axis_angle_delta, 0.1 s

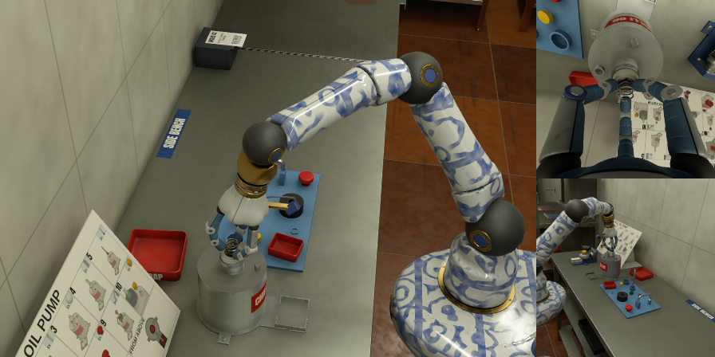R 559 124 185, 22 5 -97, 26 96 11, 24, tips 0 -21 146, 17 10 146, -16 9 146. Base. Camera 374 1039 1159, 10 -75 -65, -99 -15 2

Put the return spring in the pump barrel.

position: 0.0 0.0 0.0; thumb: 0.0 0.0 0.0; index: -0.1 0.0 0.0; middle: 0.0 0.0 0.0
base: 0.0 0.0 0.0
